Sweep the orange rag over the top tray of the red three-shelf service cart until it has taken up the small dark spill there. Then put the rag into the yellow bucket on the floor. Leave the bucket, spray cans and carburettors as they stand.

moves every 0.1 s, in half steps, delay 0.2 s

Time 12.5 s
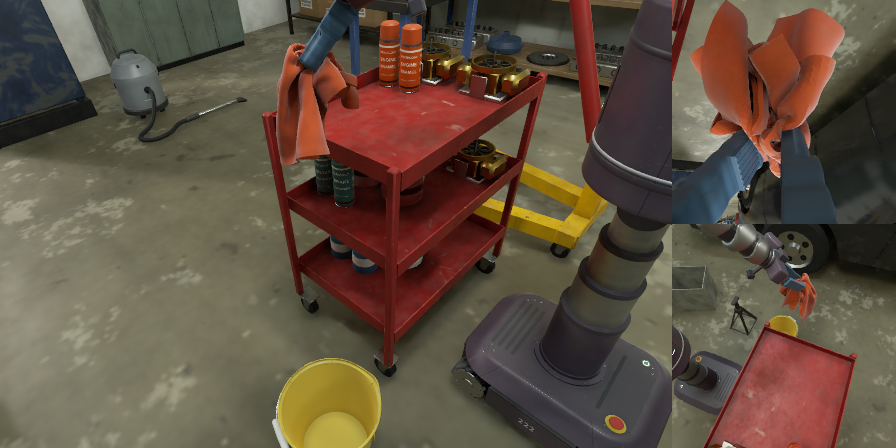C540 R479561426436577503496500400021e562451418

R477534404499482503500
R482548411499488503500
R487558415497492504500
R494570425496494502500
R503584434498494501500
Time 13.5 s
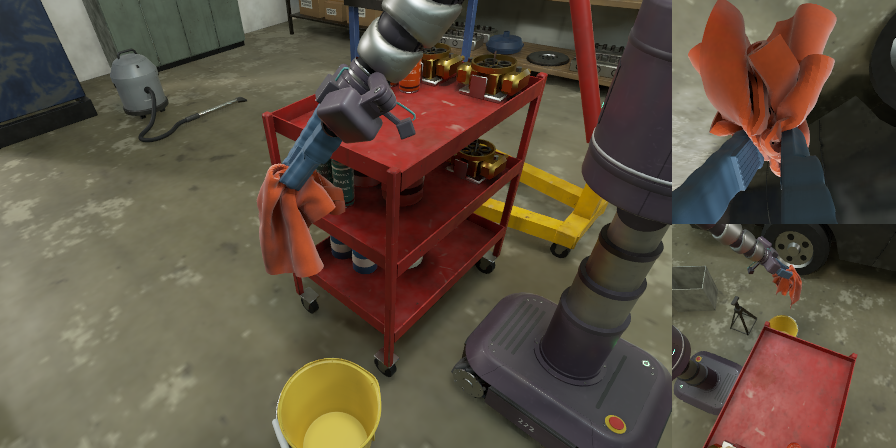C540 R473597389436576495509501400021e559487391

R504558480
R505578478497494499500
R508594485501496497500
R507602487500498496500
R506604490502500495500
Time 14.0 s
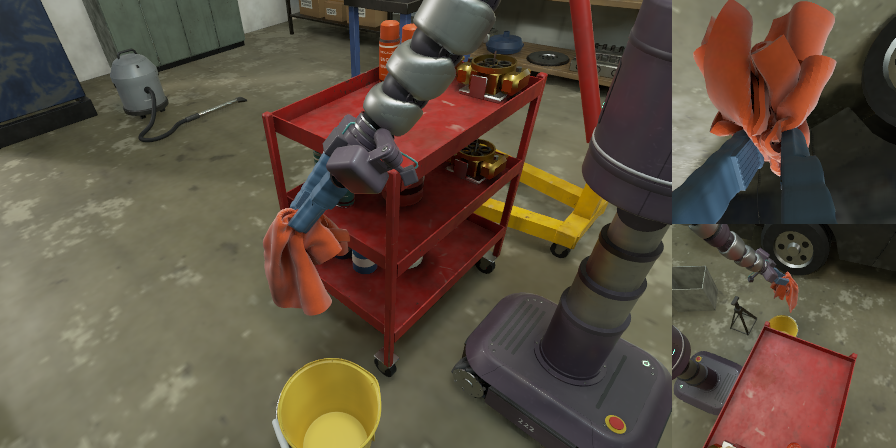C540 R474615384436577492512499401021e550502393

R508604494502498495500
R510604497502498495500
R506602499500500496500
R506604504500500496500
R506600504500498496500
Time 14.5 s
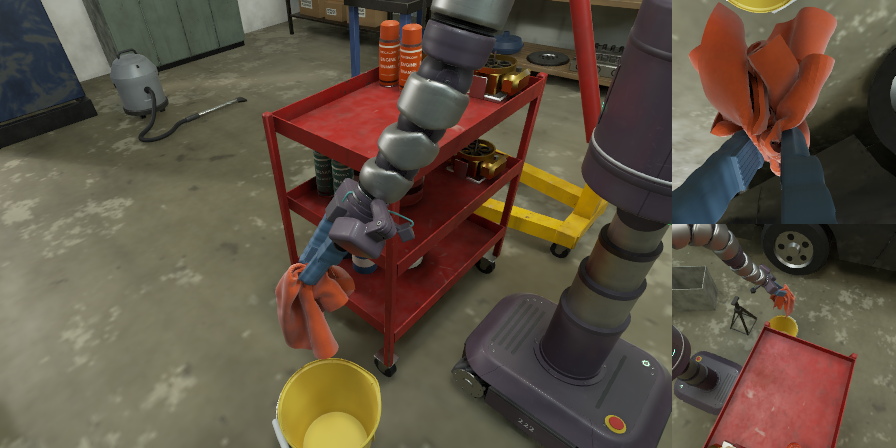C540 R475648381442581494511500401021e542527394

R507592505502498495500
R504568507501498497500
R504544507
R505522506500500500500
hold
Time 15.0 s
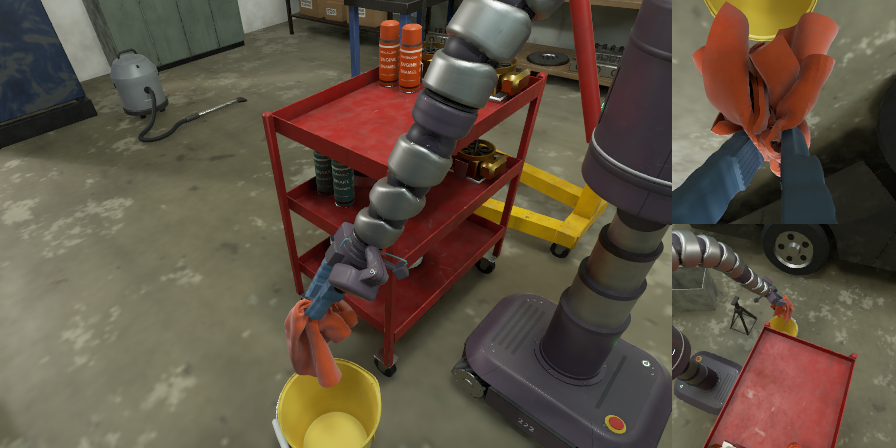C540 R475667381446584494511500401021e543548394

R502494504
hold
hold
hold
R503498501
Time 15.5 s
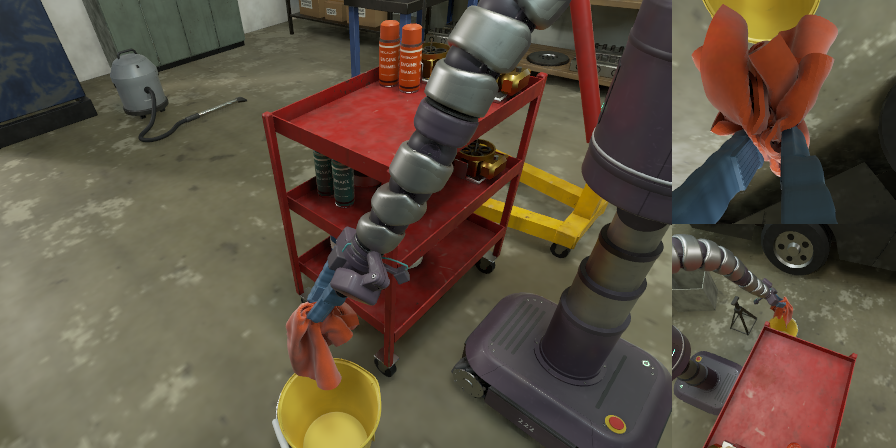C540 R475668381445584494510500401021e543549394

R503506501e500512500
R502514499e499520498
R502520499e499526498
R503526501e499532498
R502534499e500540500
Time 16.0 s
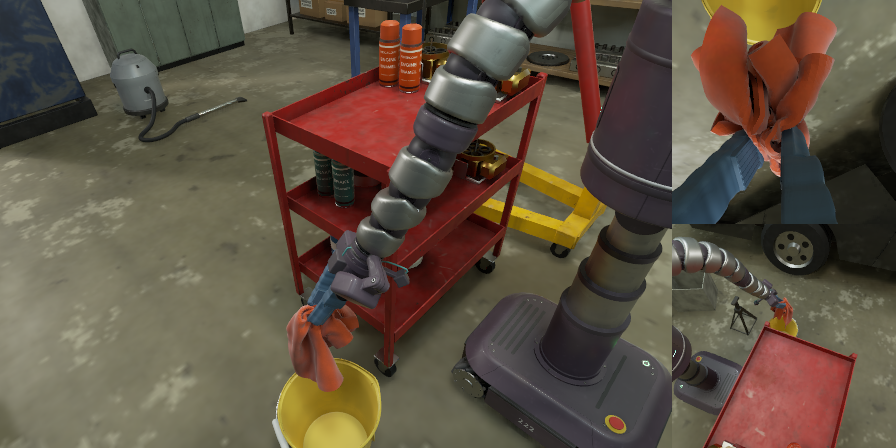C540 R475673382445584494510500401021e543553394

R502542499e502548499
R502548499e504554498
R503546501e502552499
R503544501e500550500
R501540502e500546500
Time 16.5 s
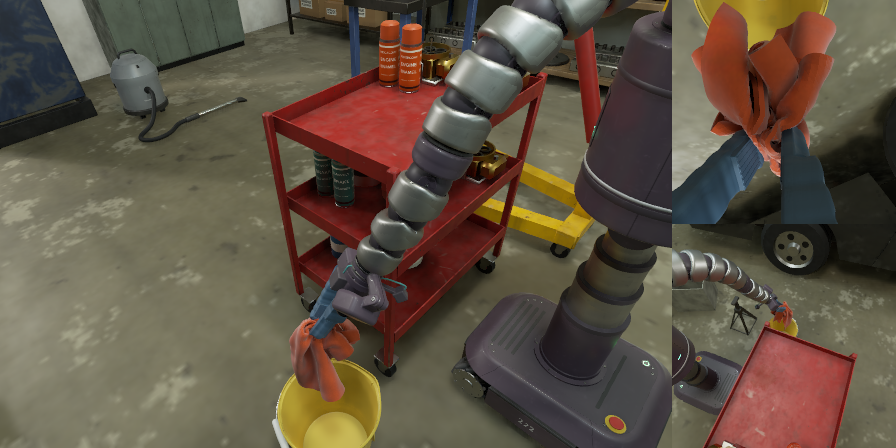C540 R475685381446584494510499401021e544566393

R503538501e500544500
R503540501e500544500
R503540501e500544500
R503540501e500544500
R503540501e500546500
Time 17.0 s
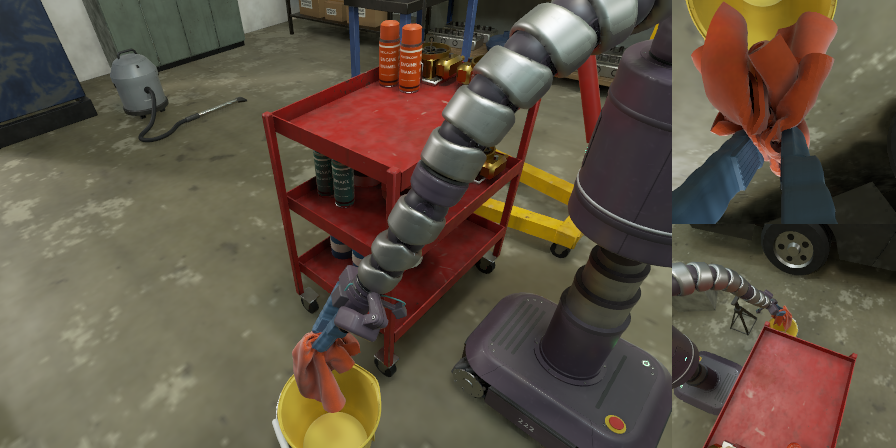C540 R475697381445584494510500401021e544579393

R502536499e498542501
R502538499e500544500
R503536501e500542500
R502534499e499540498
R503538501e500544500
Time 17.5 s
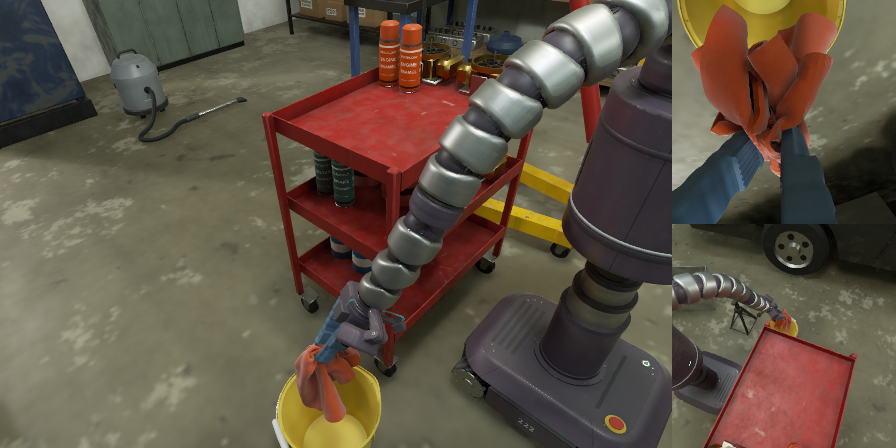C540 R475709381445584494511500401021e544590393

R502540499e500546500
R502540499e500546500
R503540501e500546500
R503538501e500544500
R500538500e500542500
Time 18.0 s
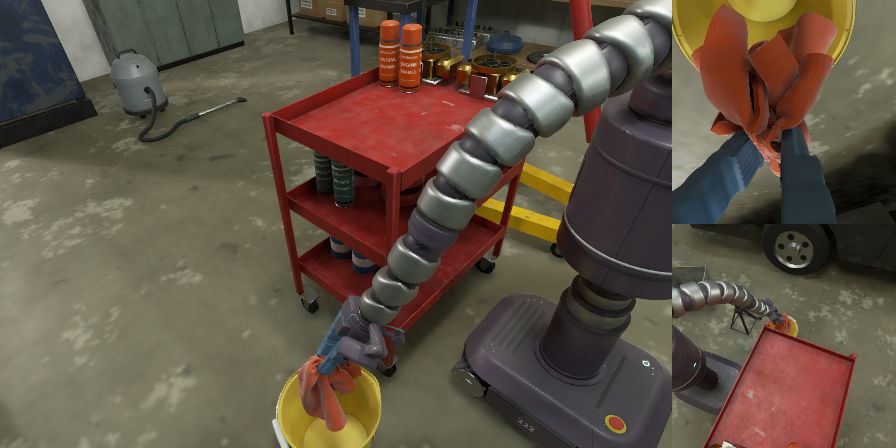C540 R475722382445584494510500401021e544602393

R500538500e499544498
R502538499e499544498
R503542501e500548500
R500540500e500546500
R502538499e500544500
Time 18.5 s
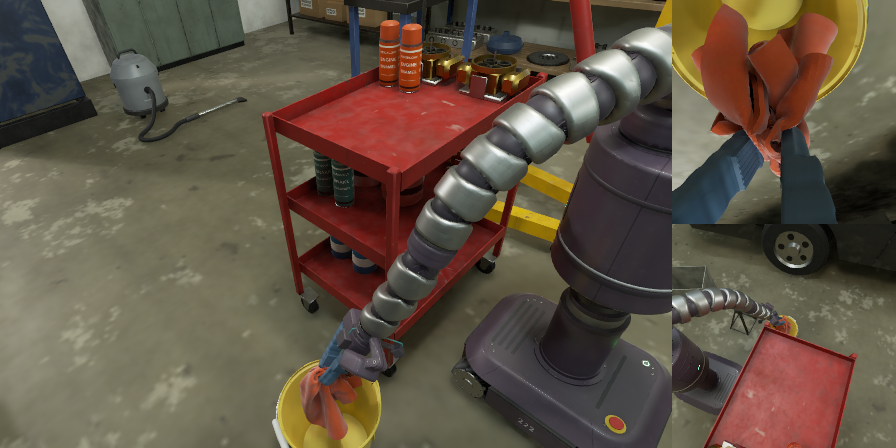C540 R475735381446584494510500401021e544614393

R503536501e500542500
R503536501e498542501
R500534500e498540501
R500530500e496536502
R500524500e496528502
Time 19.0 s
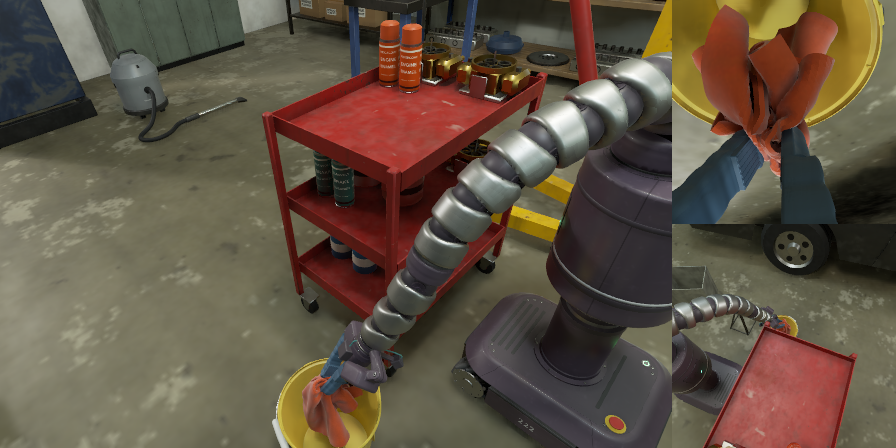C540 R475745382445584494510500401021e544626393

R502516499e499520498
R502506499e501510497
Re500506500
hold
hold
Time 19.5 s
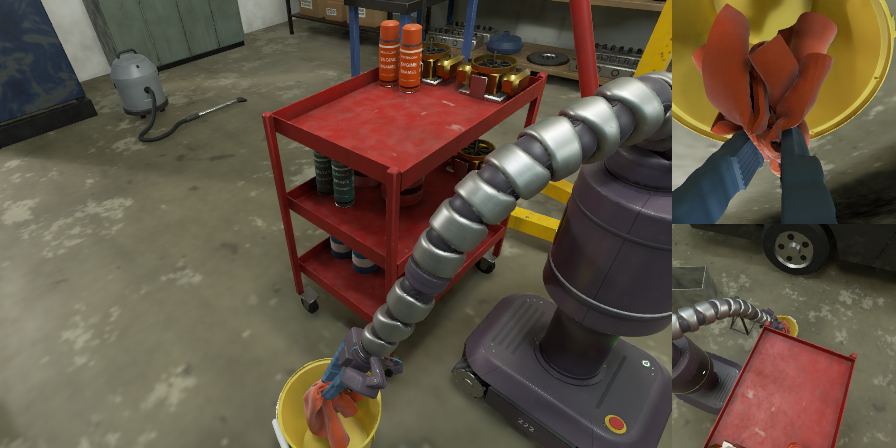C540 R475749382445584494510500401021e543630394

hold
hold
R500496500500498500540
R500496500500498500540
R500496500502498499540
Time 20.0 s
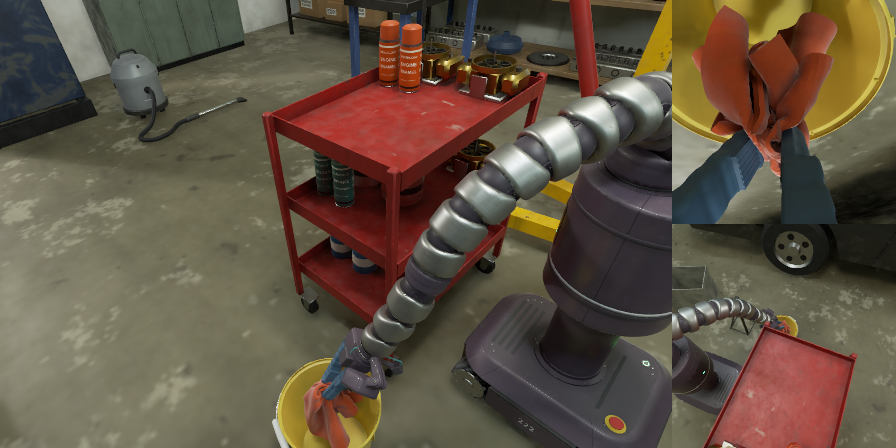C540 R475749382446584494511500401029e543630394

R500496500500500500535
R502496499500500500500
hold
R502490499500500500503
R504472503
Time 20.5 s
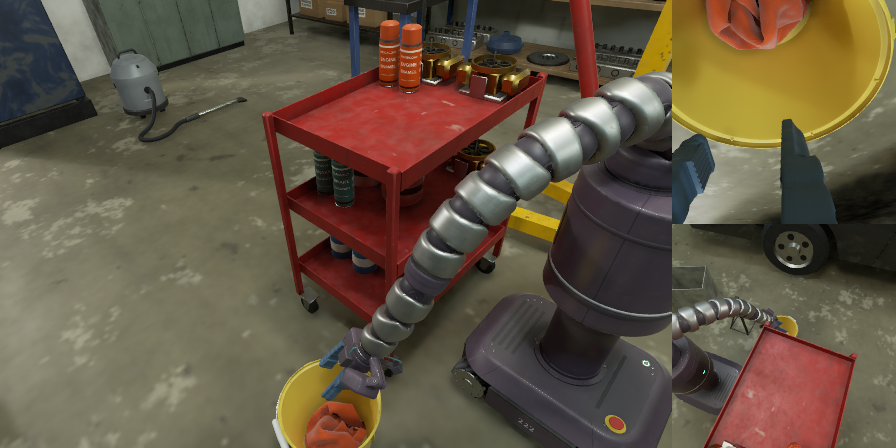C540 R475749381446584494511500401070e543630393

R505450502500500500505
R513432503
R516418501499500498507
R515408504
R513408503501500497506
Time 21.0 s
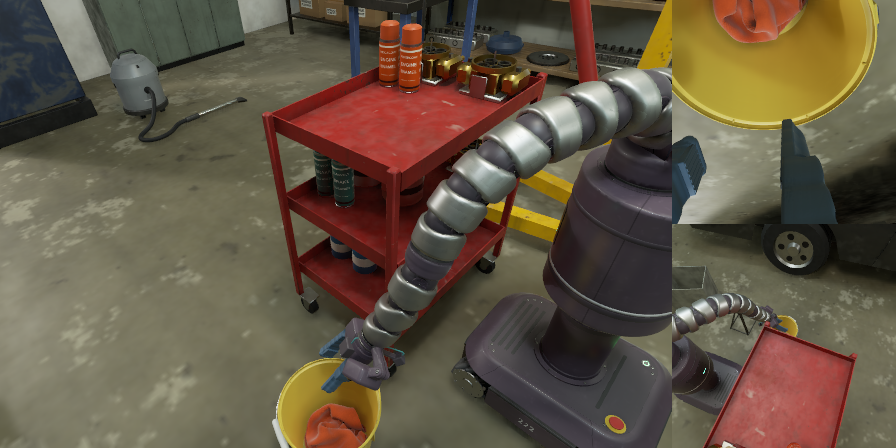C540 R477732382445583493511499401085e542614395

R514414502
R513426503
R510442502
R508464503
R508482503
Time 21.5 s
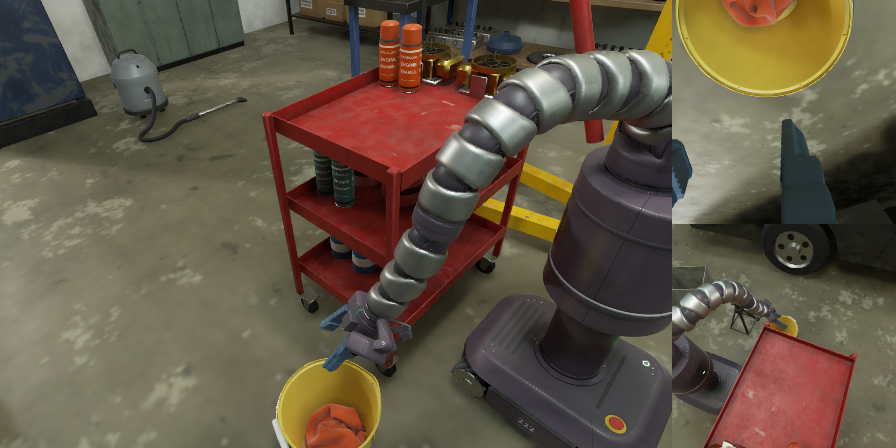C540 R479713382445583493512500401091e544593393

R505494502502500499503
hold
hold
hold
hold
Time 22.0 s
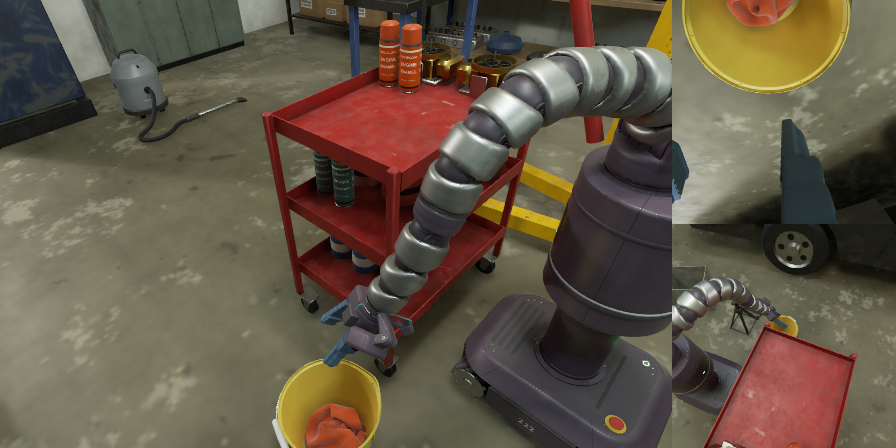C540 R480712383446584494511500401094e544591393

hold
hold
hold
R501496502
hold
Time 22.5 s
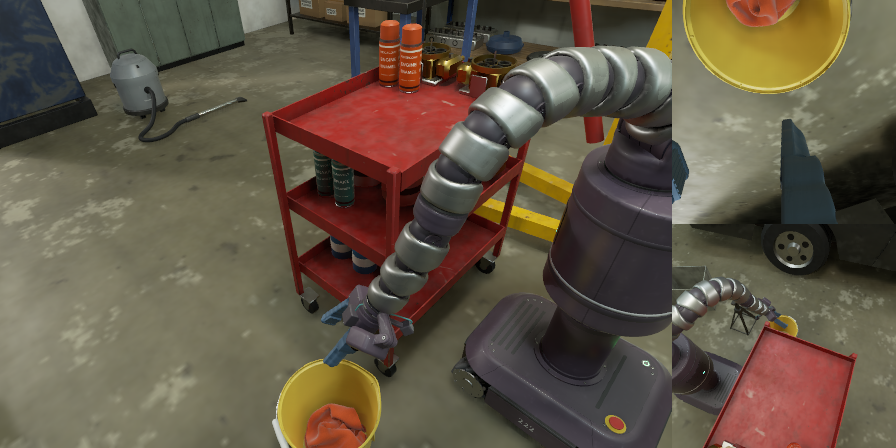C540 R480712383446584494511500401094e544591392

hold
R503496501
hold
hold
hold
